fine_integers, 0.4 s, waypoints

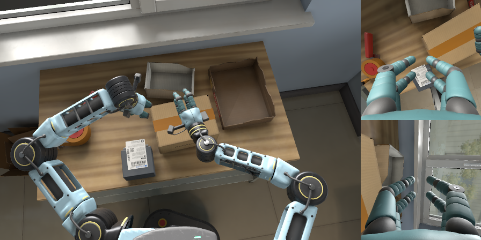R 551 149 258, 76 61 -21, 16 13 98, 22, tips 18 -19 132, 19 19 131, -19 19 131, -19 -19 131. L 463 278 255, 20 0 -98, 2 -100 0, 20, tips 19 18 131, 19 -18 131, -19 -18 131, -19 18 131. Base. Camera 139 26 1156, 34 10 -93, 30 -95 0
55133,14938,25754,9052,18889,15304,2154,1813,-1902,13152,1857,1872,13106,-1857,1878,13104,-1857,-1874,13097,46320,27822,25491,31242,349,3133,1960,1864,1786,13136,1857,-1794,13104,-1857,-1823,13102,-1857,1803,13113,0,0,0

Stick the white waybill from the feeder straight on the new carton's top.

55133,14938,25754,9020,18880,15315,2148,1815,-1896,13155,1857,1937,13120,-1857,1863,13123,-1857,-1876,13104,46434,27840,25389,31241,346,3118,1988,1833,1791,13082,1857,-1832,13114,-1857,-1763,13125,-1857,1802,13120,2175,-2885,1803
